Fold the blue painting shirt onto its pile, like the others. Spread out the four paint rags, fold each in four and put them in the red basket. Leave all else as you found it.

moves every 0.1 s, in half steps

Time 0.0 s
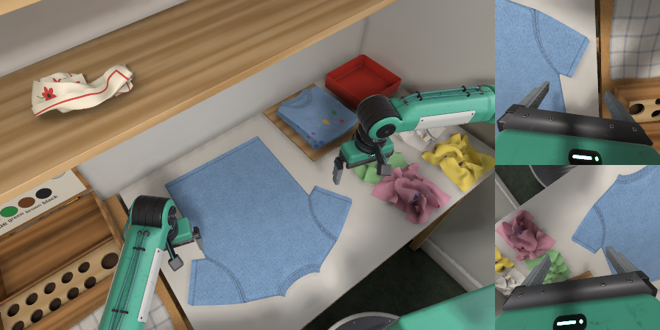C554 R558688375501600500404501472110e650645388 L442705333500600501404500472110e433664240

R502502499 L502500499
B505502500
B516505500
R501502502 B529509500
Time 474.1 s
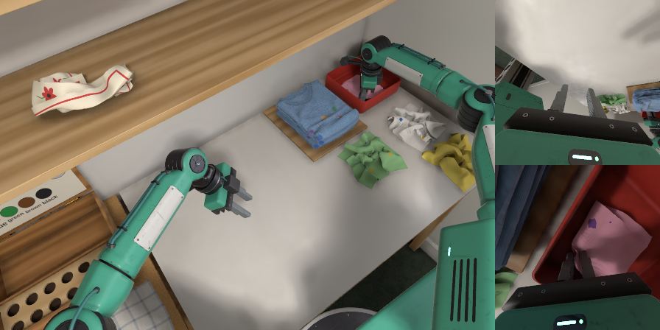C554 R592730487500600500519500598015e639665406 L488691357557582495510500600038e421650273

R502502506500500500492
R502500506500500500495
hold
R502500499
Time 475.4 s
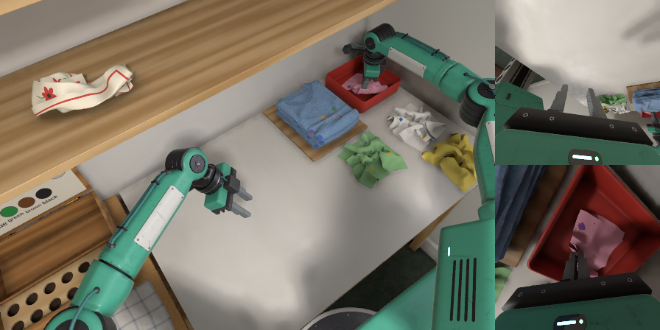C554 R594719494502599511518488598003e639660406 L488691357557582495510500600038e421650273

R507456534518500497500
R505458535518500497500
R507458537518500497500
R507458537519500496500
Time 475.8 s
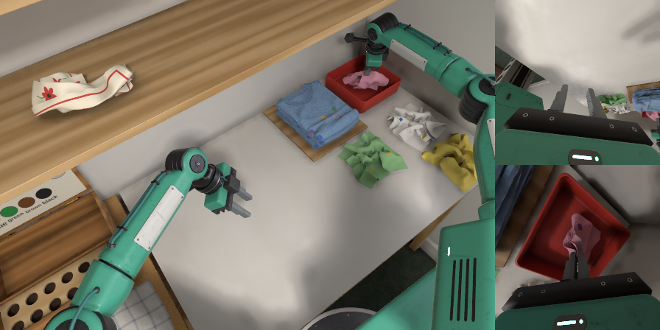C554 R595710502504597524518476595003e637657406 L488691357557582495510500600038e421650273

R507458537519500496500
R508458536519500496500
R508458539519500496500
R508458539522500497500e476482505
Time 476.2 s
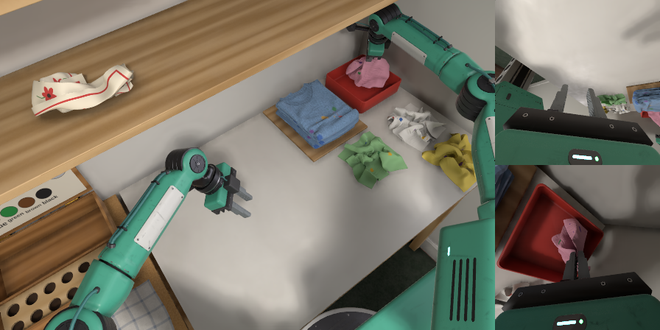C554 R597701511507593537517463591003e634654406 L488691357557582495510500600038e421650273

R507458537522500497500
R509458537522500497500
R508460539522500497500
R507462537521500495500
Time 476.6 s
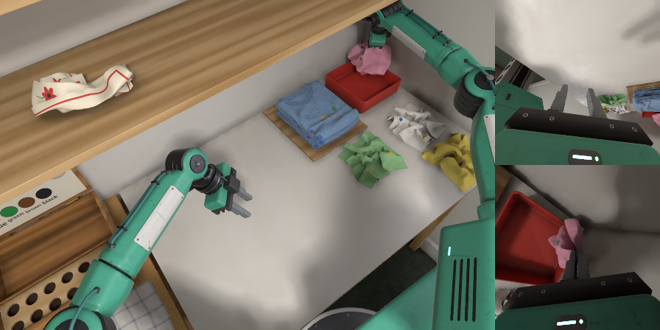C554 R599692520509586551516449584003e632651406 L488691357557582495510500600038e421650273

R507464534519500496500
R506472525515500497500
R504482517512500499500
R502490506
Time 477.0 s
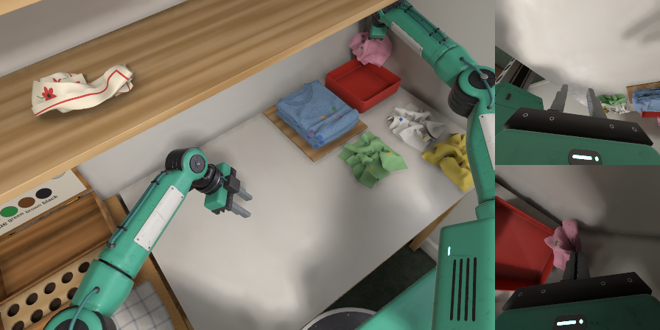C554 R600686526511580560514439578003e628650406 L488691357557582495510500600038e421650273

hold
R500500497502500499500
hold
R499500496
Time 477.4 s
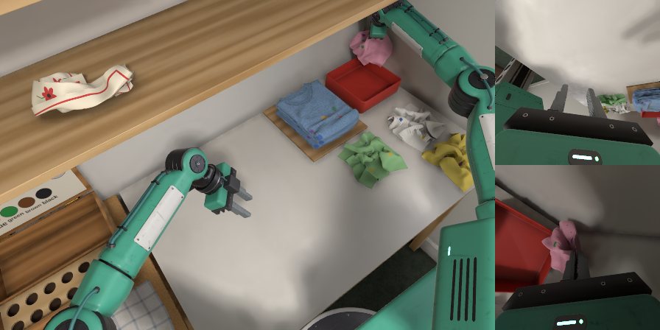C554 R600686527511579561514438577003e628650406 L488691357557582495510500600038e421650273

hold
hold
hold
hold
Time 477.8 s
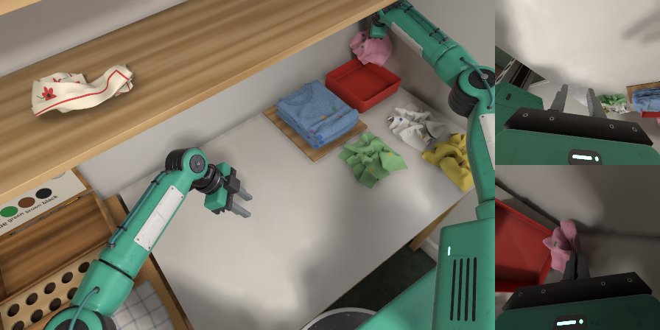C554 R600686527511579561514438577003e629650406 L488691357557582495510500600038e421650273

hold
hold
hold
hold
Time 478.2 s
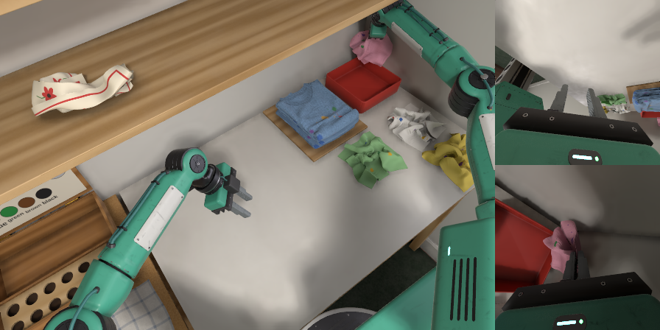C554 R600686527511579561514438577003e629650406 L488691357557582495510500600038e421650273

hold
hold
hold
hold
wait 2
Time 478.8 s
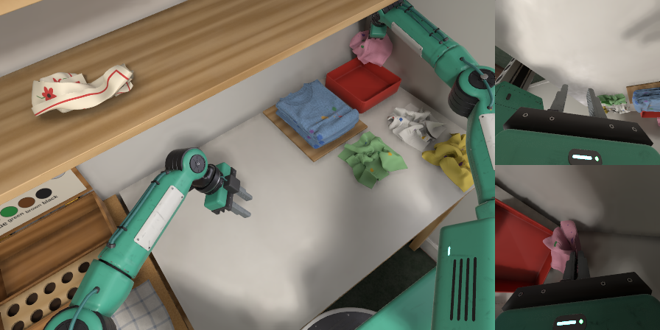C554 R600686527511579561514438577003e629650406 L488691357557582495510500600038e421650273

R499490488506500498500 L498500494
R498480480510500497500 L495500489500498497500
R496470466518500497500 L491496484500494497500
R493464456522500497500e567466480 L487496482500492497500
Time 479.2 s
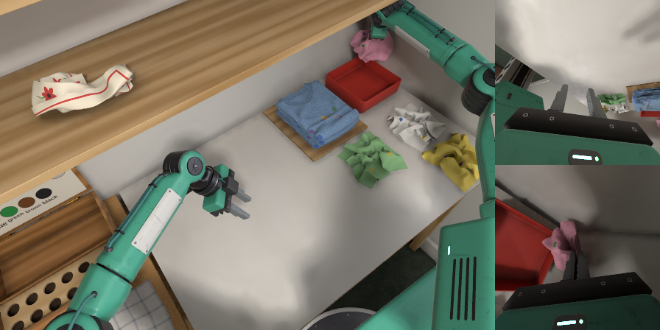C554 R599682523512574566513433573003e638647404 L487691355558582496508500600038e420651271

R491470445522500497500e564470479 L486496480501492494500
R487478440518500497500 L487496478501492494500
R485490434510500497500 L485498479499490496500
R484494428 L485496479500490497500e494498470
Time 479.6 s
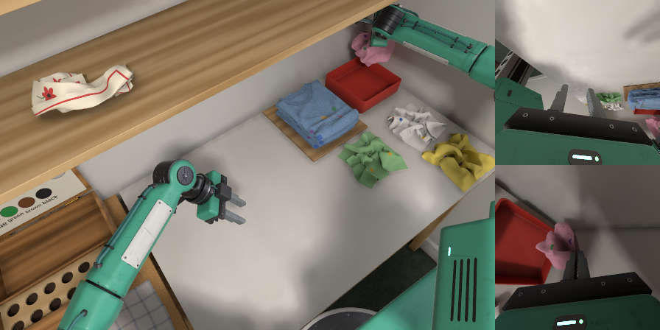C554 R597677513514564575511424563003e652643399 L484690352560580499502499600038e418652264

R482496422 L485496479502492496500e495498472
R481498418 L485494479501492494500e494498467
R484498418 L487496478499492496500e495504472
R485500420 L487496478499492496500e494504467
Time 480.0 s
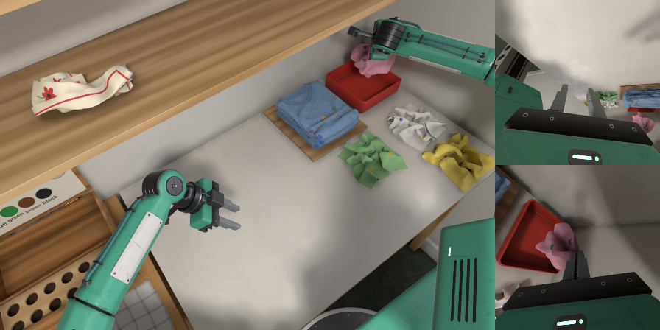C554 R593676495514564576511423563003e660642396 L481689347563578504495499600038e416652256

R491500421 L485496479499490496500e495504469
R496500422498500501500 L485496479501490494500
R504500419493492500500e540518484 L487496478502492496500
R513500418490484500500 L487496478500492497500
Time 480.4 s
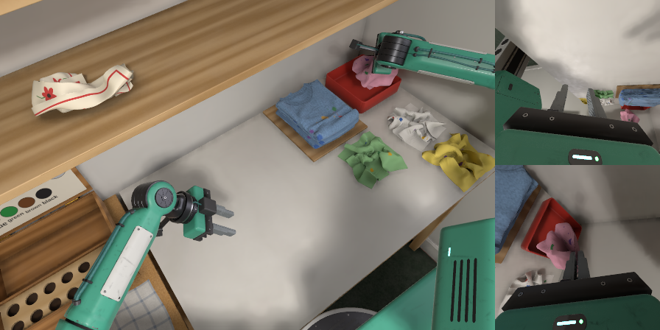C554 R591676478512565575510424564003e668643392 L478688343565575509488499599038e415654249

R522502416487480499500 L487496478499492496500
R526502413486478500500 L487496478501492494500
R525502411486478500500 L485496479501492494500
R525502414487478499500 L485496479499490496500
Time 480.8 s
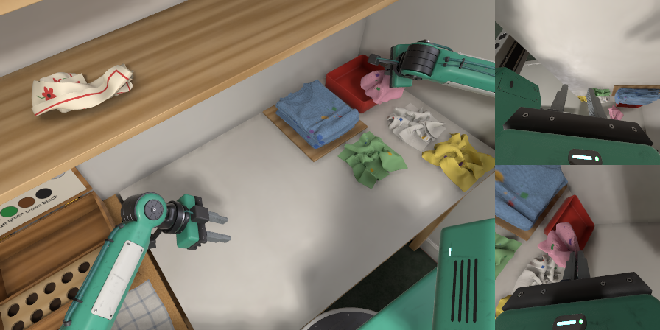C554 R596676460501572570500430572003e681649385 L474686338567573513482499598038e415655241

R518502421487478499500 L486496480500492497500
R509504430486478498500 L487496482500492497500
R496504439486480498500e516498484 L490498485500494497500
R482502447489480498500e505494494 L493500490500496497500
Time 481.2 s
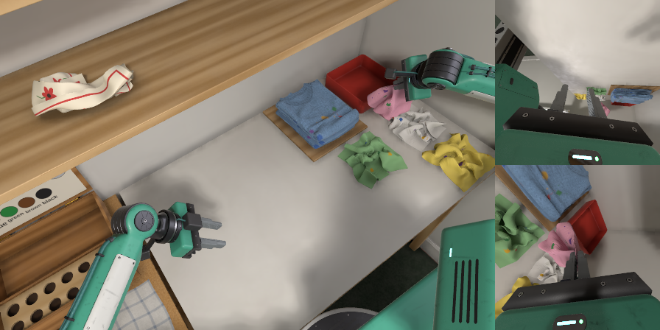C554 R598677445491578562488437577003e689653379 L472685335568571517476500597038e415657235

R469502449489480498500e493492505
R459506448490480497500e485486510
R450506443492480496500e479478515
R443504440492480496500e472474520
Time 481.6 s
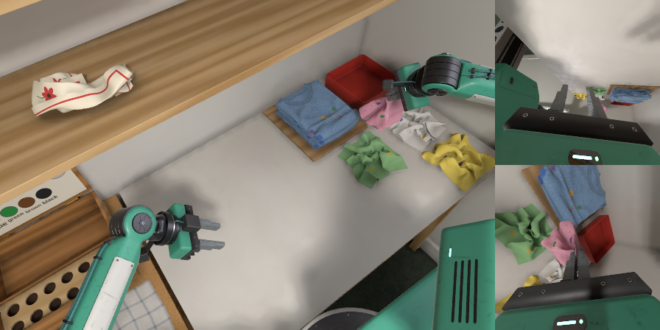C554 R590677434484582555475443578003e687651380 L471685335568571518475500597038e415657234

R438504436492480499500e466470521
R436506437492480499500
R435506439490480497500
R433506440490480497500
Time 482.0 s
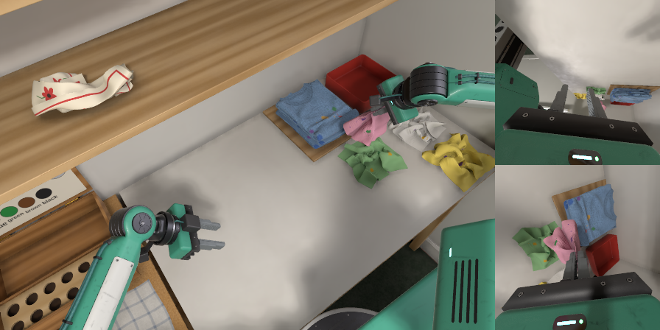C554 R576678421479586547463448577003e680645385 L471685335568571518475500597038e415657234

R434506444493480497500
R436506447493482497500e446466524 L500500497
R436506455494484499500e445464522 L500500497
R435506463498486501500
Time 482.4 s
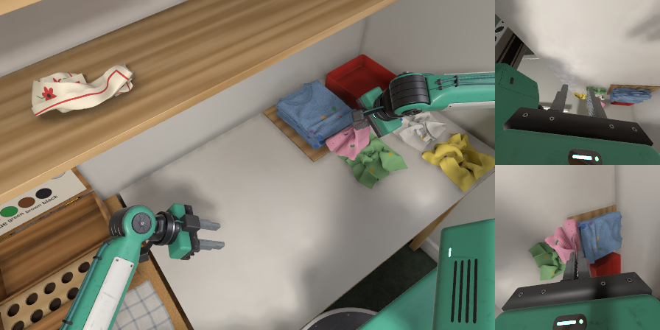C554 R561679410475588540452453574003e669638390 L471685334568571518475500597038e415657234

R431508468501486502500
R427508473501486502500
R423506481501486502500
R422508487501488502500e425478519
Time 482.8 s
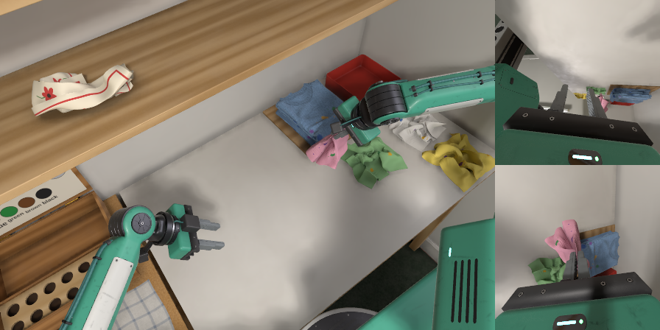C554 R545681405470588537445452569003e655634395 L471685334568571518475500597038e415657234

R420508491501488502500e424480517
R419510493501488502500e424486517
R419510496501486502500e426492516
R421510499501486502500e428496512
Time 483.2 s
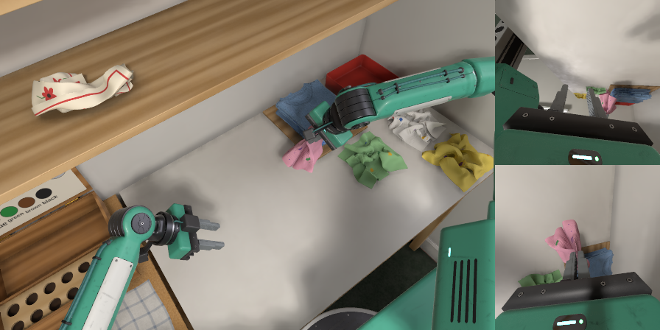C554 R527683403466587535440451563003e638631399 L471685334568571518475500597038e415657234

R425512501502488503500e431500510
R426512503502488503500
R424512510502488503500
R418512516502490503500
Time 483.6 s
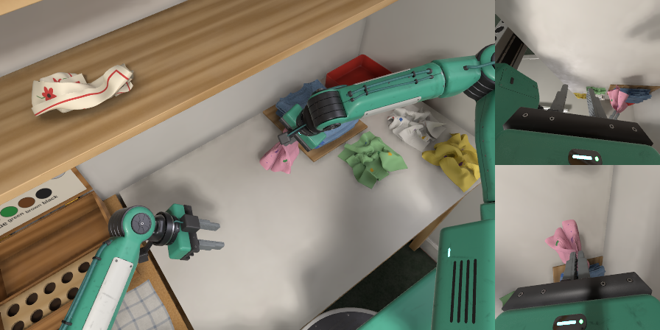C554 R511685405462587533435450557003e624631401 L471685334568571518475500597038e415657234

R415514526502490503500
R416516527502490503500e425514501
R431520527502490503500e438514499
R452526519502492503500
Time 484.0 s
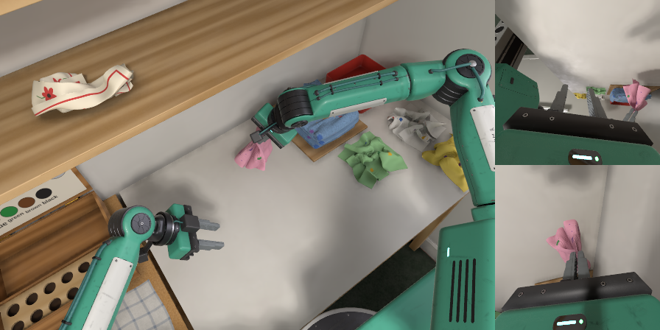C554 R493689410459586531432449552003e609635402 L471685334568571518475500597038e415657234

R488536501502494503500
R524546483501498502500
R550538467499500498500
R562526459497500495500e537498503
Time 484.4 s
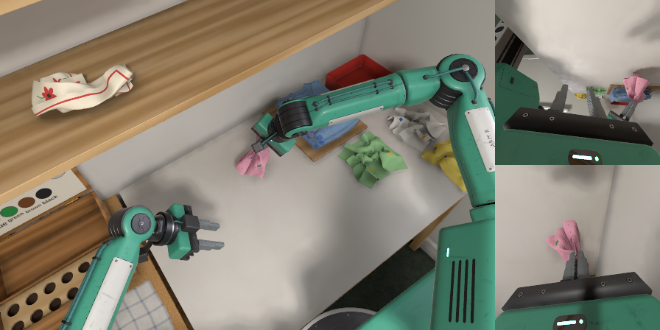C554 R495697407457585530431448550003e611638403 L471685334568571518475500597038e415657234

R565520454495500493500e539490499
R567522453494500492500
R565524454494500492500
R565526457495500493500
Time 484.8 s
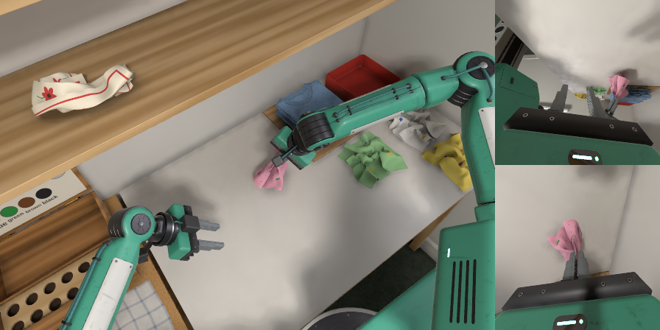C554 R507700399461588528429452551003e620638403 L471685334568571518475500597038e415657234

R562530456495500493500
R560534457495498493500e532504500
R559538458495500493500e529504499
R557542460497500495500e527510500
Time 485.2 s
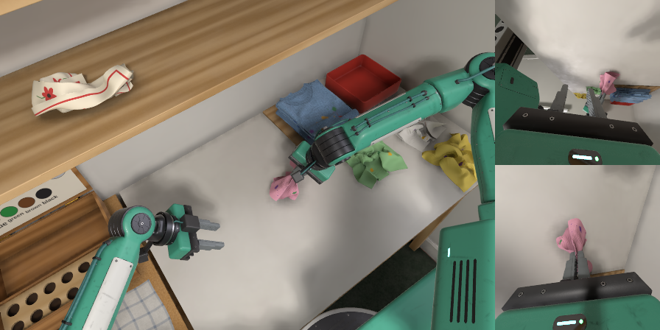C554 R521708389465590525427457553003e627639403 L471685334568571518475500597038e415657234

R555546464497500495500e523514501
R553550465495500493500
R551552464494500492500
R549554465494500492500
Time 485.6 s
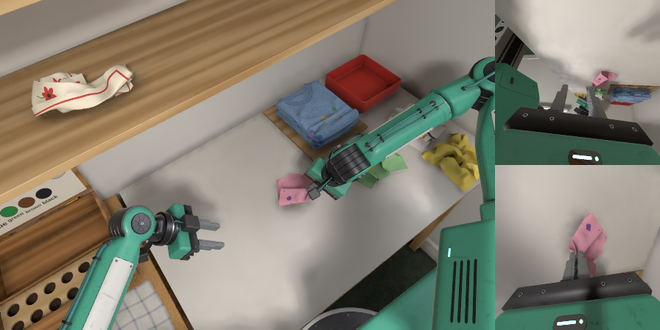C554 R532718381469593522425462554003e632643404 L471685334568571518475500597038e415657234

R547550467494500492500
R546544468493500490500
R538536473493500490500
R526524482494500492500e500500500
